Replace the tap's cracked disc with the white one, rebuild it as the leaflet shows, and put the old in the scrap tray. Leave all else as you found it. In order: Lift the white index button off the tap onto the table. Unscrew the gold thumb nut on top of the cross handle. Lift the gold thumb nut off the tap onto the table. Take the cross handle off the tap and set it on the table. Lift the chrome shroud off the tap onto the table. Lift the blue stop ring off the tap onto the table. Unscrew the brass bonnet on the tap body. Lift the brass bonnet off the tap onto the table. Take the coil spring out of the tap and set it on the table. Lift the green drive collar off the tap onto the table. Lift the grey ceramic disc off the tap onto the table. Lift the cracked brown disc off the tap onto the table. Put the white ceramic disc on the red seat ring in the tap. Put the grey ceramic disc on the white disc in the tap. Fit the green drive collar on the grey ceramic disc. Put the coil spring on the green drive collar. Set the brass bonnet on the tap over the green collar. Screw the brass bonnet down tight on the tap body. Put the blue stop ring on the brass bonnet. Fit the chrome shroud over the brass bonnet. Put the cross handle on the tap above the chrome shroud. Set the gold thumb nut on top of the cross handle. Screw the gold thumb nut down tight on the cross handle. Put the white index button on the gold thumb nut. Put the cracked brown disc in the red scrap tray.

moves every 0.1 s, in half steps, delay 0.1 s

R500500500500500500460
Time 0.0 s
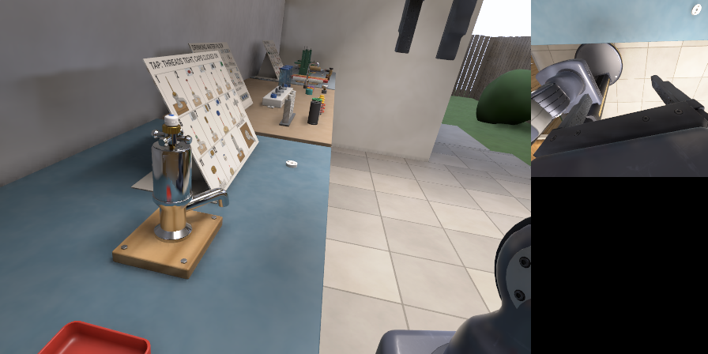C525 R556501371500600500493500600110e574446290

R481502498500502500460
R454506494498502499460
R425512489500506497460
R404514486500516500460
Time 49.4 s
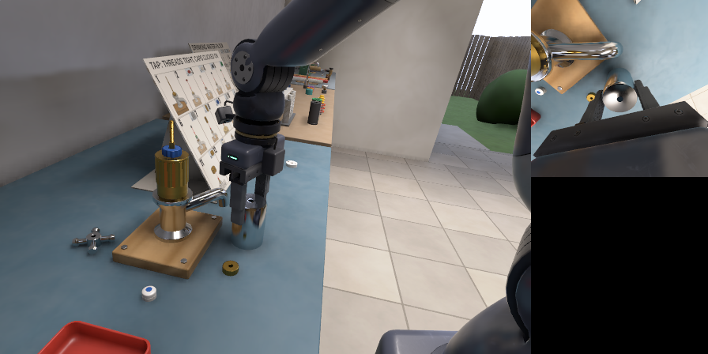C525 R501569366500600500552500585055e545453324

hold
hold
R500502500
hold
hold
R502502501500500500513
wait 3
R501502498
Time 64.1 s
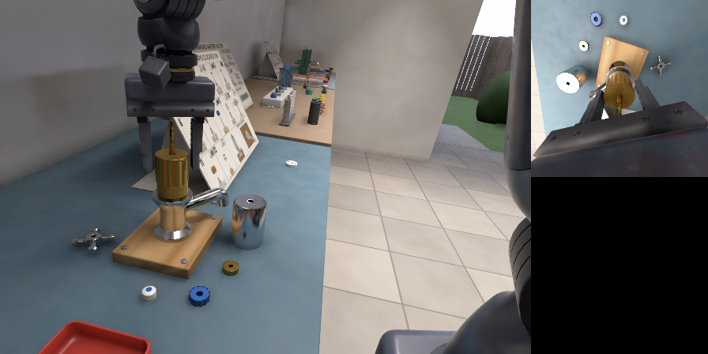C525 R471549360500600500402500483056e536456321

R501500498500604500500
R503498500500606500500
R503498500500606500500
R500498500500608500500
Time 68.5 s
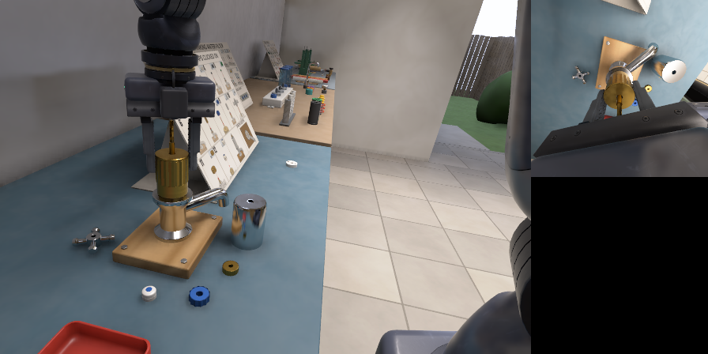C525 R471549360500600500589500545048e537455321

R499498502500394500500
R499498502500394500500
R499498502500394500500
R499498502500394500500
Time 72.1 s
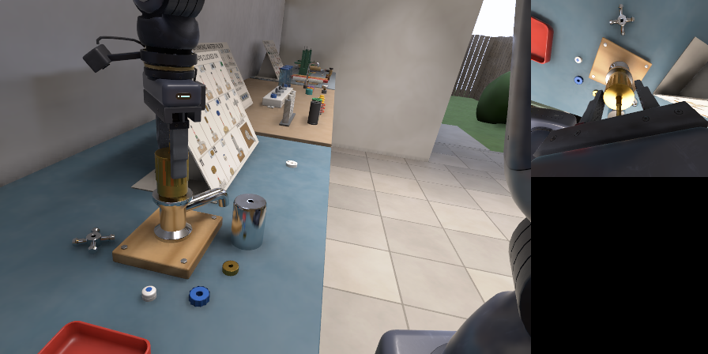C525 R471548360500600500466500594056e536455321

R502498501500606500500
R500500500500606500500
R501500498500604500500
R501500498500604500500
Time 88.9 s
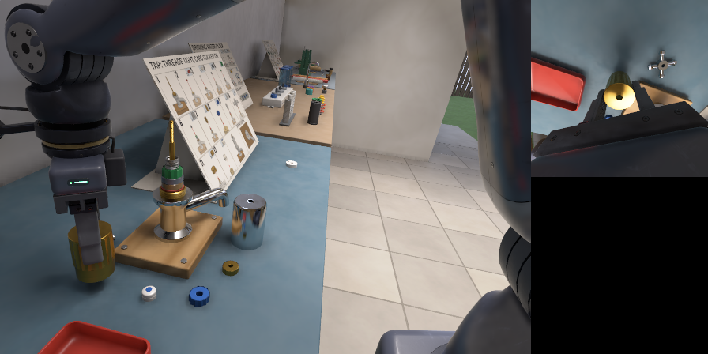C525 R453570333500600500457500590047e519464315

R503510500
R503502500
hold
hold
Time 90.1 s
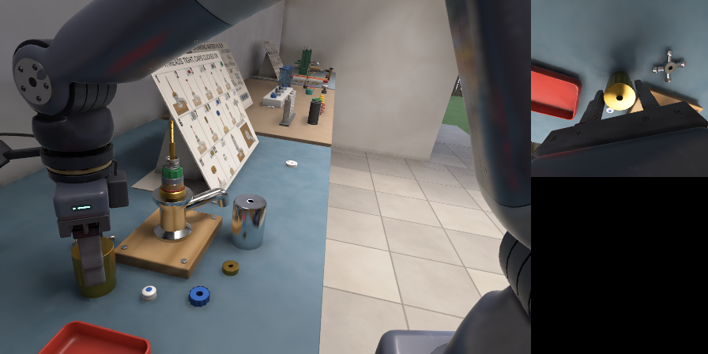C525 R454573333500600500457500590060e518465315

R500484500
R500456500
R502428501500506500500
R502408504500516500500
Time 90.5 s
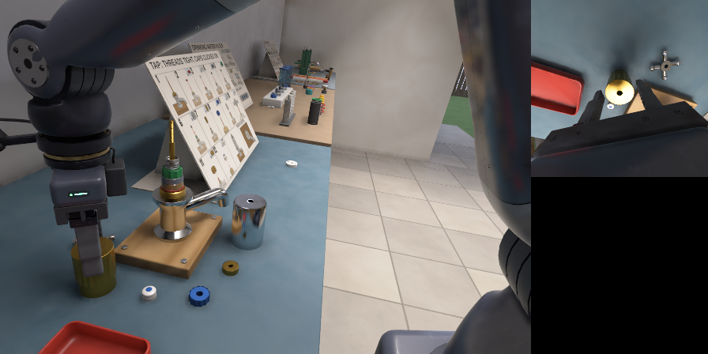C525 R454565333500600500459500591060e522462314

R503406505500524500500
R505420507500532500500
R507428511500536500500
R509432515500536500500
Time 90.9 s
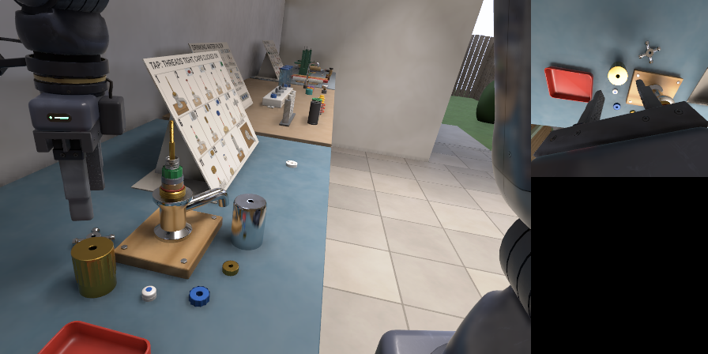C525 R454546335500600500480500598060e529457312

R512434517500536500477
R515436522500538500500
R519440528500538500500
R522448533501536498500
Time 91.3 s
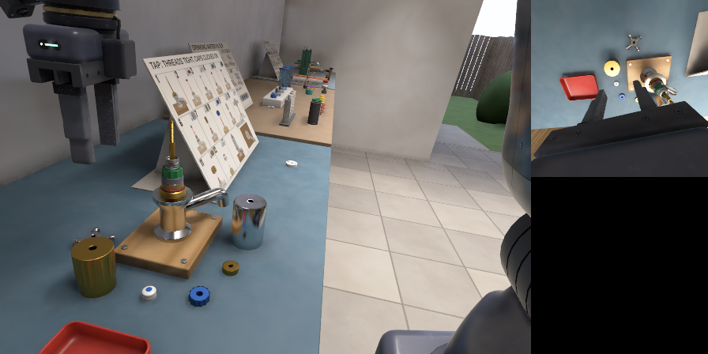C525 R457532339500600500508500600041e534455313

R529454541501536498500
R533462549500536500500
R538474555500538500500
R540486559500538500500
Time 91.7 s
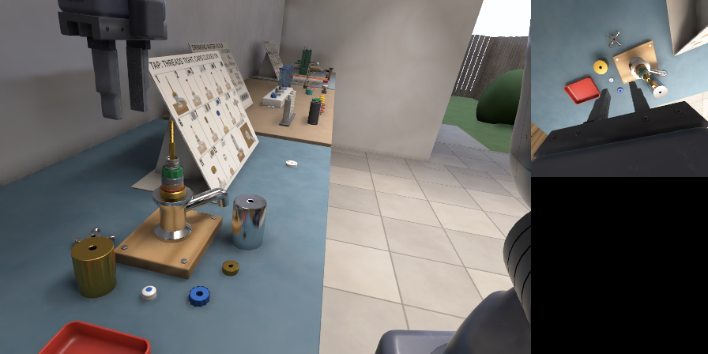C525 R464524350500600500536500593037e539453315

R538508555500530500500
R534532550500522500500
R525556533500512500500
R512574514
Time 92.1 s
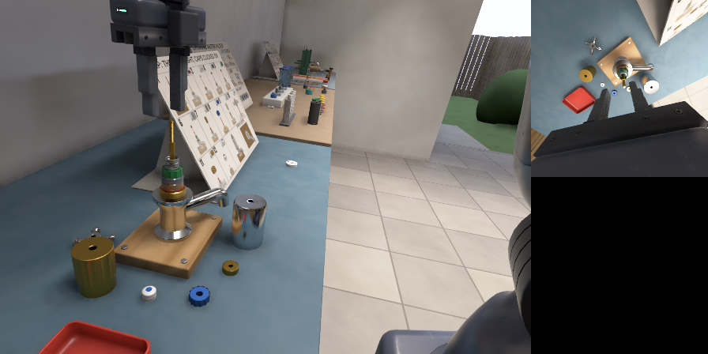C525 R470529360500600500551500586037e541453318

R503580502
R501570498
R501550498
R501530498
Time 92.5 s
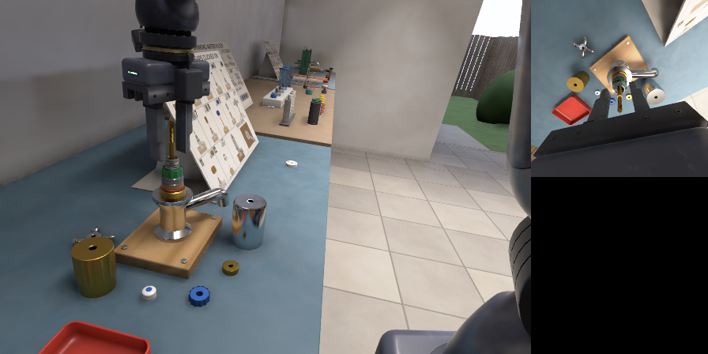C525 R471546360500600500552500586037e537455321

R503516500
R503506500
hold
R500498500500502500463
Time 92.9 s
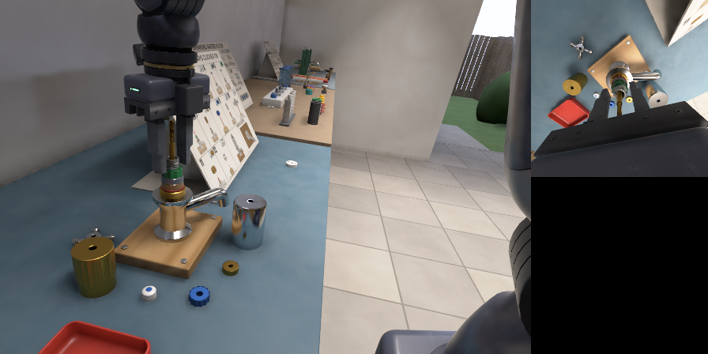C525 R471548360500600500551500586037e537455321

hold
hold
hold
hold
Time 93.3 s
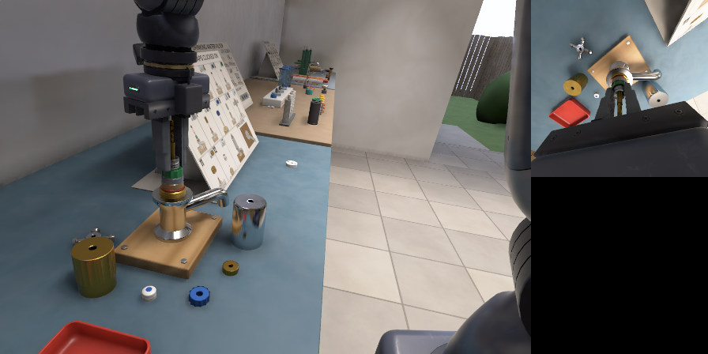C525 R471548360500600500552500585019e536455321

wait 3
R500488500
R500474500
R501452498
R500432500
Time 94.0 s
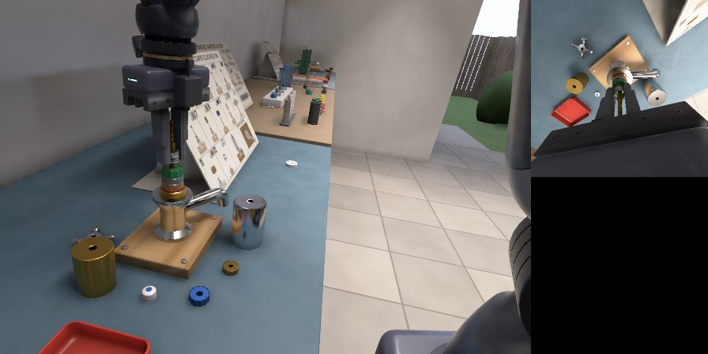C525 R471542360500600500552500585019e538455320

R502422501
R506424499
R523436493
R544448486500504500500
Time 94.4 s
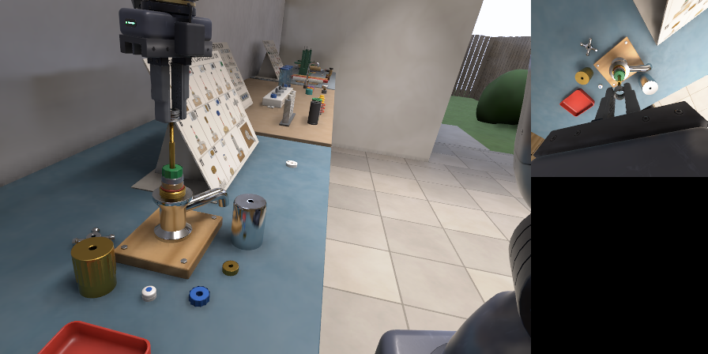C525 R473527360500600500552500585019e543452317

R572470480500510500500
R591494475498514499500
R599516471498516499500
R594536472501518498500
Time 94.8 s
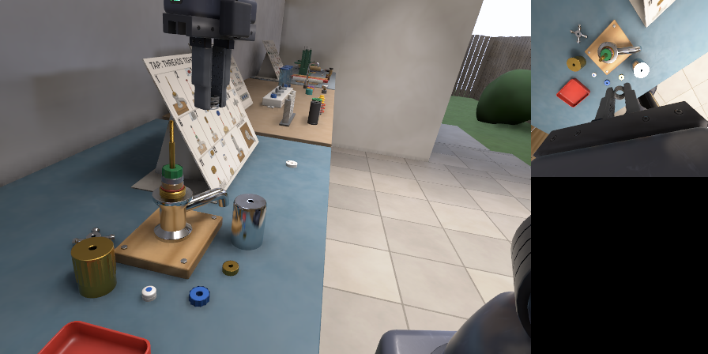C525 R491525355500600500560501580019e558447309

R580556476501520498500
R568572482500520500500
R555584485500518500500
R543592488500518500500
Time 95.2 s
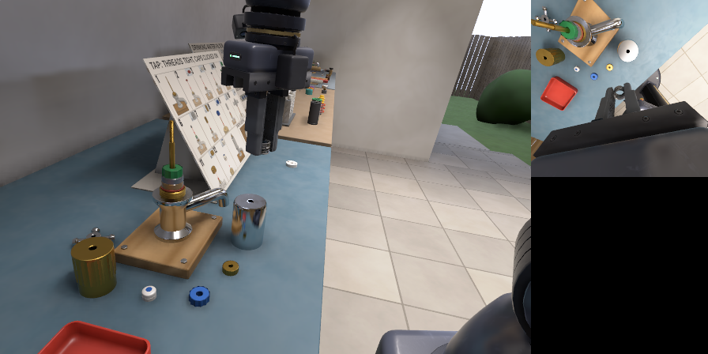C525 R505538351500600500570500571019e565446304

R530598491500520500500
R522598495500520500500
R517600495500518500500
R511600496500514500500
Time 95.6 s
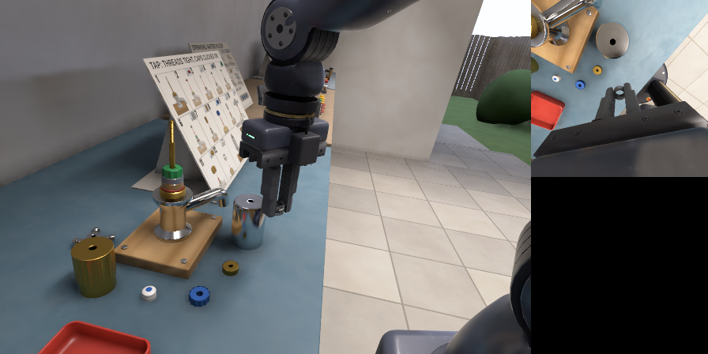C525 R511559350500600500580500561019e562447308

R507598498500508500500
R503584500500504500500
R501558498
R501530498
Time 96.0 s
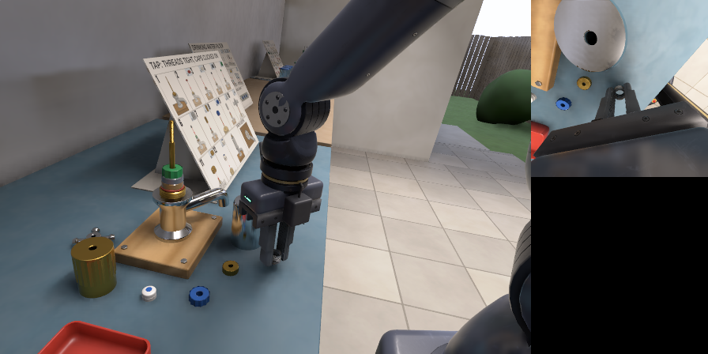C525 R512580349500600499583500556019e547452320

R501512498
R500504500
hold
hold
R500502500
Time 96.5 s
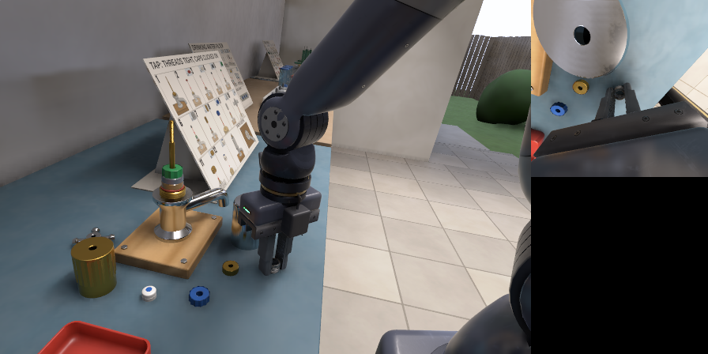C525 R512582349500600500583500556019e546452321

hold
hold
R500502500500500500513
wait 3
R500486500
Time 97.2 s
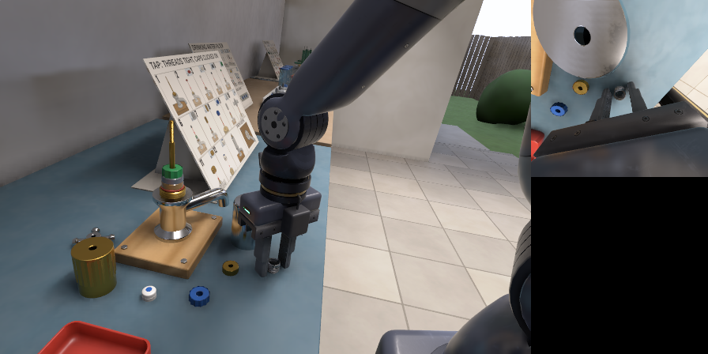C525 R512582349500600500583500556032e546452321

R500458500
R499426502500498500514
R496404502500494500500
R493394502500488500500
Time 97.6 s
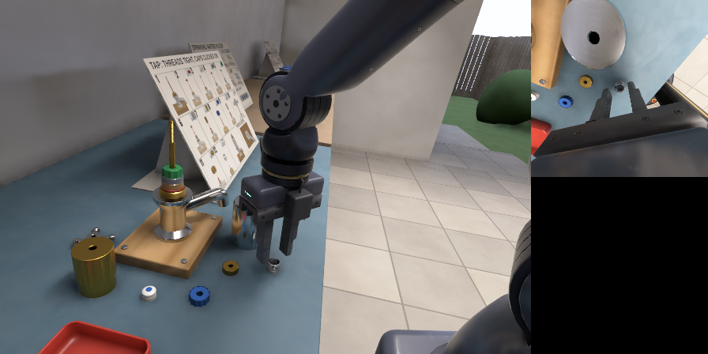C525 R512571349500600500582500557040e556448313

R486390504500482500500
R478392505500480500500
R470394509500480500500
R459400513498480499500
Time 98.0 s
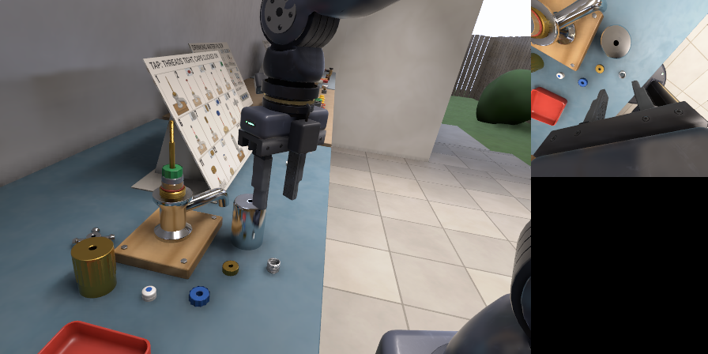C525 R509550350500600500576500565046e564446306

R446408516498480499500
R430422521500478500500
R417440524500478500500
R405458527500480500500
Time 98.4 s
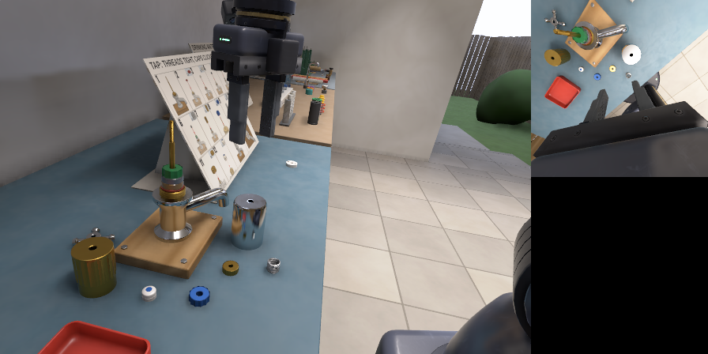C525 R496528354500600500563500578046e560447308

R395480529500482500500
R404508528500484500500
R424534522500490500500
R454558513
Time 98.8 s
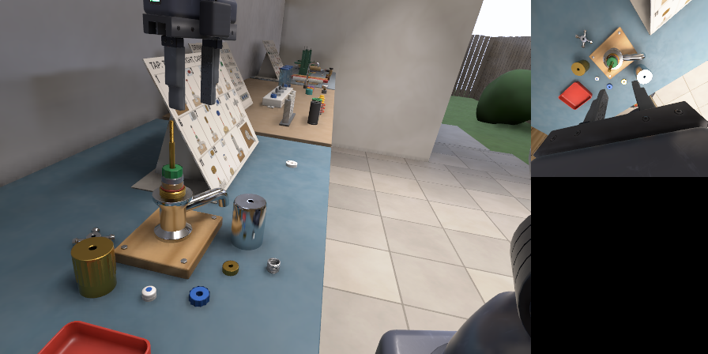C525 R477525359500600500554500584046e547451315

R482580506
R499590502
R503582500
R503562500
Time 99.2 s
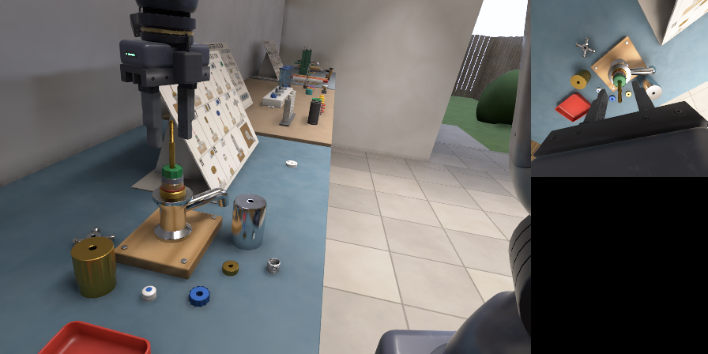C525 R471543360501600500552500585046e537455320

R501540498
R501520498
R501508498500498500500
hold
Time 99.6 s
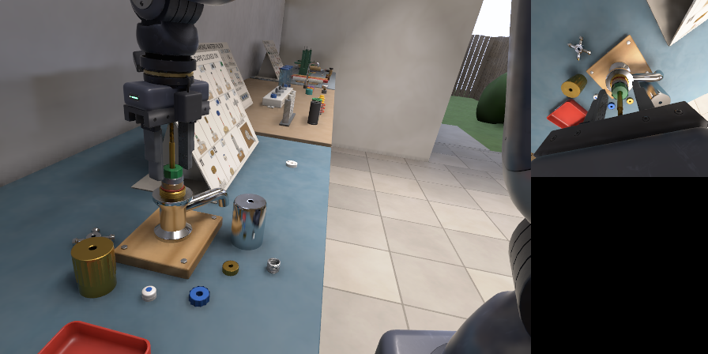C525 R471551360500600500552500585046e535456322

R502498501
R502498501500500500460
R500498500500500500460
R501498498500500500460
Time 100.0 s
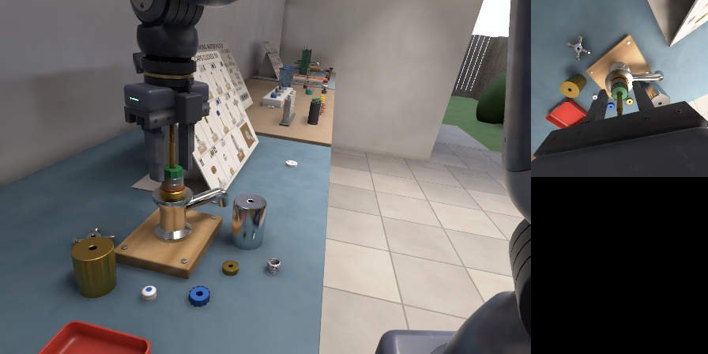C525 R471551360500600500552500586043e535456322

R501498498500500500466
hold
hold
R502500501
hold
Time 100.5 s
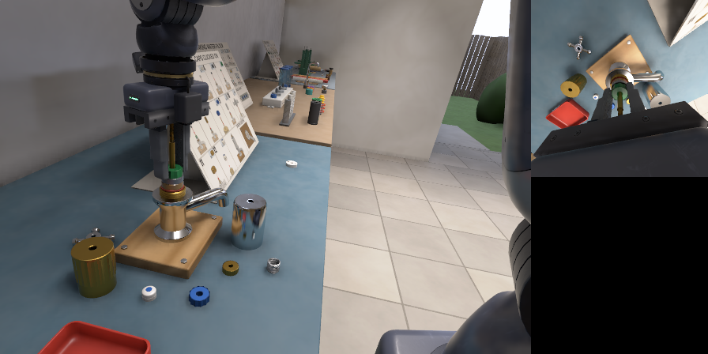C525 R471551360500600500552500586028e535456321

hold
hold
R501484498
R500468500
R500442500
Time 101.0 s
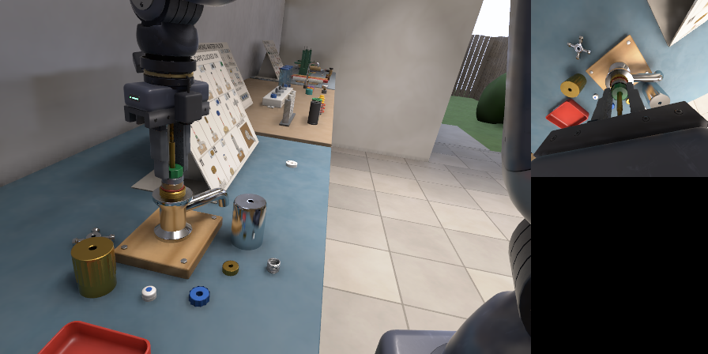C525 R471550360501600500552500586028e536456321

R500424500
R501414498
R504414498
R520430485500500500500
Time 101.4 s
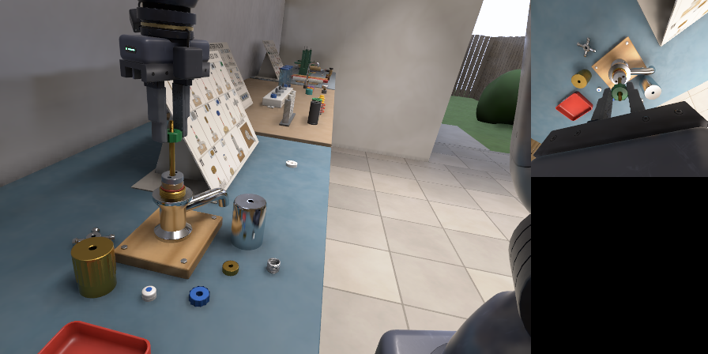C525 R471532360500600500551500586028e541453318

R536450470500498500500
R558472452500494500500
R574494439500488500500
R578516434500486500500
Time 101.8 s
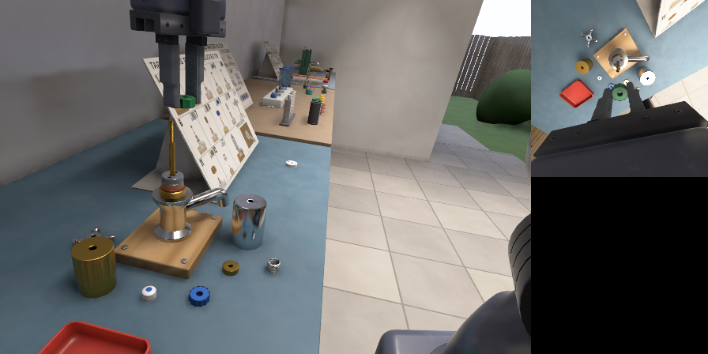C525 R479523354500600500550500587028e550449313

R575534437498486499500
R566554445498484499500
R556570455500484500500
R545584462500484500500
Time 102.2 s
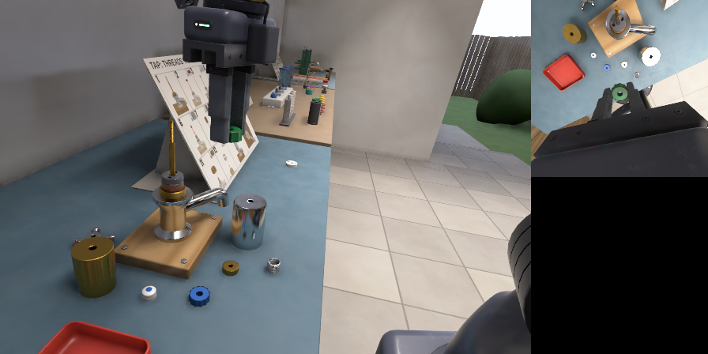C525 R495531341500600500540500592028e565446303

R535592472500486500500
R526596480498486499500
R521602483498484499500
R514602488500486500500
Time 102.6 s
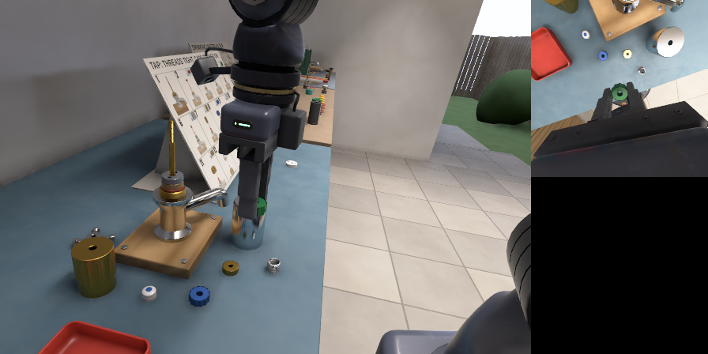C525 R503554334501600500527500596028e562446304

R509600492502488501500
R505596497500492503500
R503586500499496502500
R503558500
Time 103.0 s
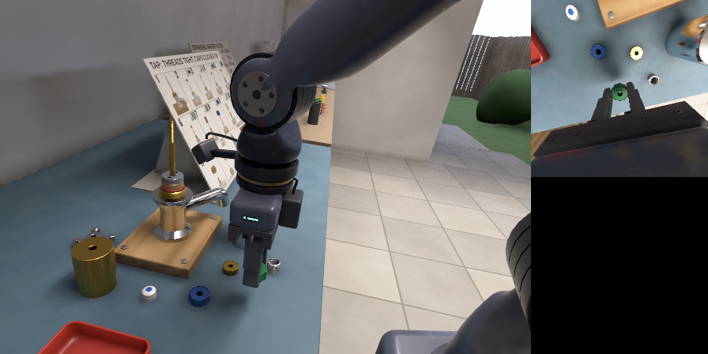C525 R505575333500600500520500598028e547450312

R501534498
R501512498
hold
hold
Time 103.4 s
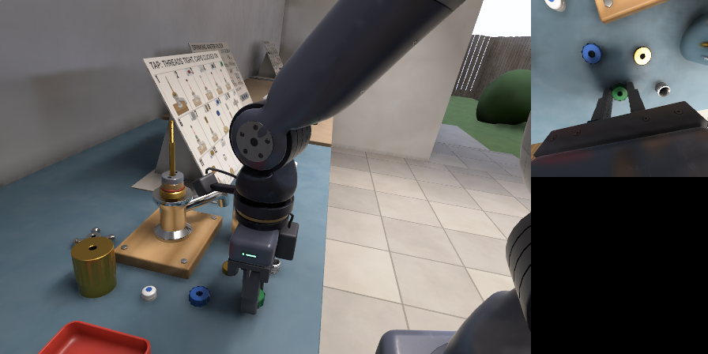C525 R505582332500600500519500598028e544451314

R500502500500500500514
hold
hold
hold
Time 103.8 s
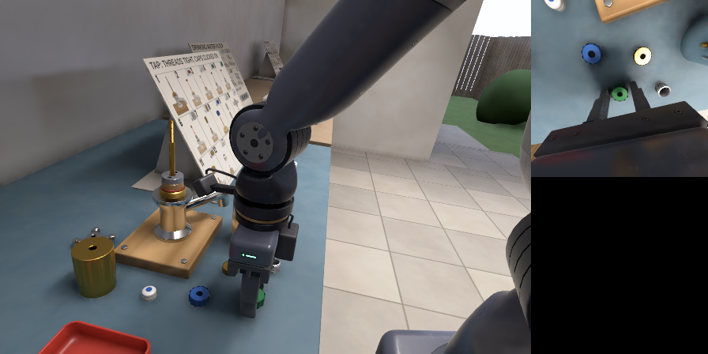C525 R505582332500600500519500598042e543451314

R500484500
R499454502
R499422502500498497506
R499402504499494492500
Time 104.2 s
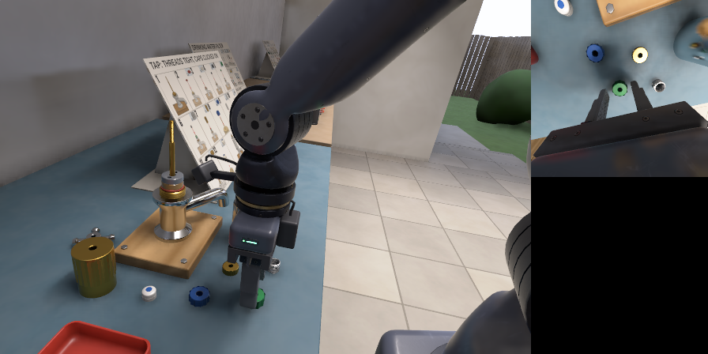C525 R505576333500600500519500598043e547450312

R495390506498490486500
R491388511496486482500
R485390516498484480500
R478392521497484478500
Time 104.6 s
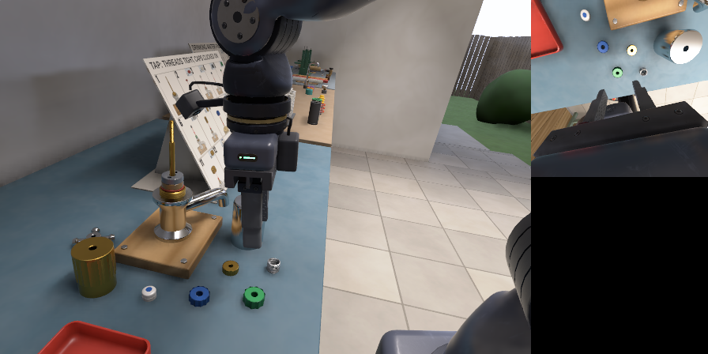C525 R504552334510599499511500599048e559447305

R469400529497484478500
R456404539499484479500
R446420549499482479500
R434438558500482477500
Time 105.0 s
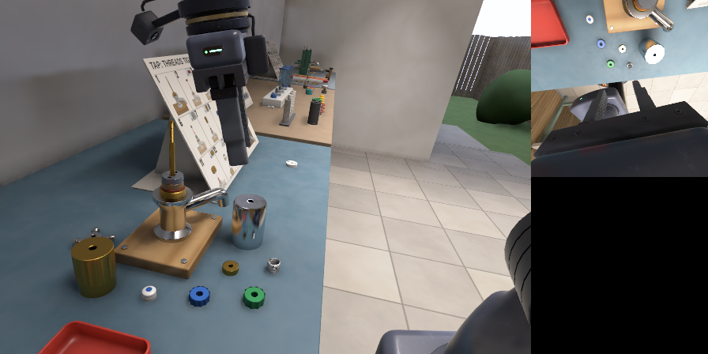C525 R494528342527596501497500600048e551448309

R425460566502484478500
R419480571502486481500
R426508564501488486500
R441534553502492491500
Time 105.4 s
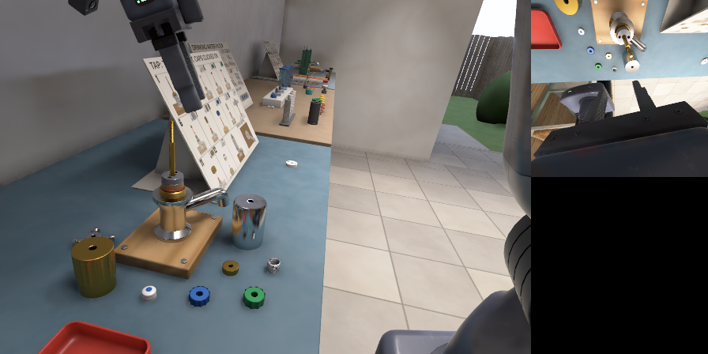C525 R479522355539592505487500599048e535455316

R461554533
R483568515501498498500
R498566503
R503554500
